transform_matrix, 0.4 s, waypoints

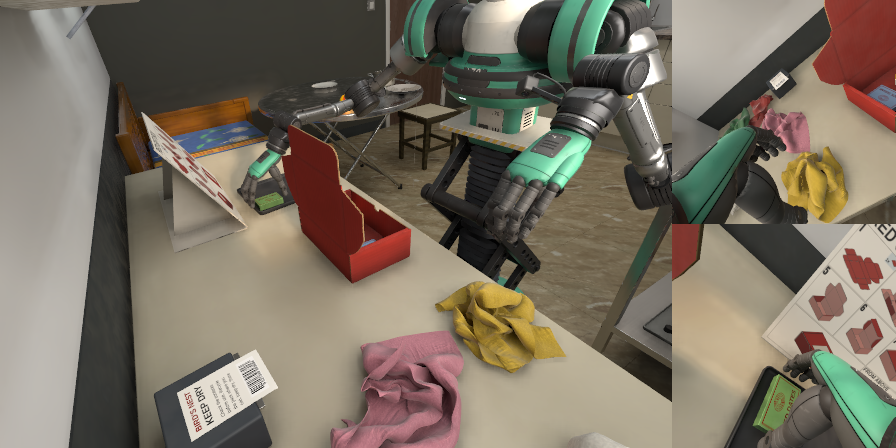R 566 -323 831, 0 0 -100, 100 -2 0, 91, tips 15 -6 124, 21 100 125, 4 99 125, -13 100 122, -28 99 105. L 392 319 993, 0 -1 -100, -100 5 0, 78, tips 15 0 124, 21 -93 125, 4 -93 125, -13 -94 121, -27 -95 107. Base. Camera 857 562 1298, -42 -73 -54, -84 54 -8
right matrix: 0.022 1.000 -0.003 0.566 1.000 -0.022 -0.003 -0.323 -0.004 -0.003 -1.000 0.831; gripper: 0.091; thumb: 0.015 -0.006 0.124; index: 0.021 0.100 0.125; middle: 0.004 0.099 0.125; ring: -0.013 0.100 0.122; little: -0.028 0.099 0.105
left matrix: -0.052 -0.999 0.004 0.392 -0.999 0.052 -0.006 0.319 0.006 -0.004 -1.000 0.993; gripper: 0.078; thumb: 0.015 0.000 0.124; index: 0.021 -0.093 0.125; middle: 0.004 -0.093 0.125; ring: -0.013 -0.094 0.121; little: -0.027 -0.095 0.107
base: 0.000 0.000 0.000

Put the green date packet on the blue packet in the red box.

right matrix: 0.027 1.000 -0.002 0.550 1.000 -0.027 -0.004 -0.323 -0.005 -0.002 -1.000 0.826; thumb: 0.015 -0.006 0.125; middle: 0.004 0.100 0.125; little: -0.027 0.099 0.105
left matrix: -0.052 -0.999 0.004 0.392 -0.999 0.052 -0.006 0.319 0.006 -0.005 -1.000 0.993; thumb: 0.015 -0.001 0.124; index: 0.021 -0.094 0.125; middle: 0.004 -0.094 0.125; ring: -0.012 -0.094 0.121
